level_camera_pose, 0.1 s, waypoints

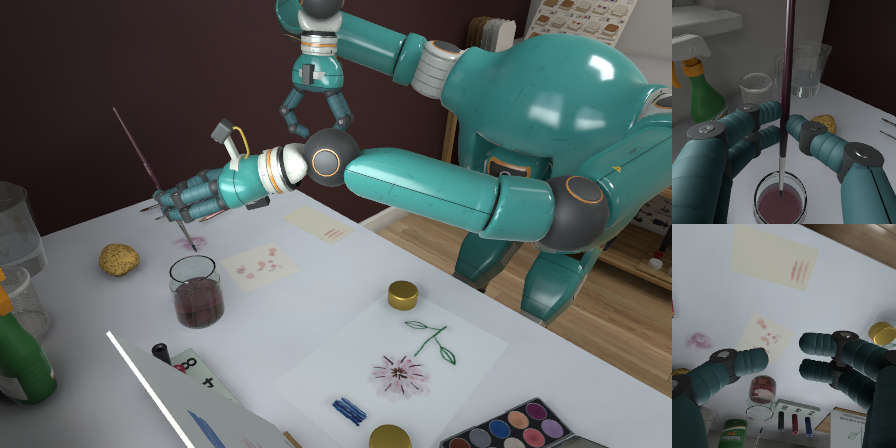R -35 326 784, -6 99 -12, 92 0 -39, 22, tips 0 -20 130, 12 19 130, -12 19 131. L -223 320 556, -94 32 10, 11 1 99, 1, tips 0 10 145, 12 -9 146, -12 -9 146. Base. Camera 536, 1 54 84, 100 -1 0
R491581446494599488592500461022t500500500i500500500m500500500 L444580389406532510511501599001t500500500i500500500m500500500 B500500500

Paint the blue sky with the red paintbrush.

R491581446496599488592499462022t500499501i500501501 L444595389406533510511501599000t500486494i500511495m500512494
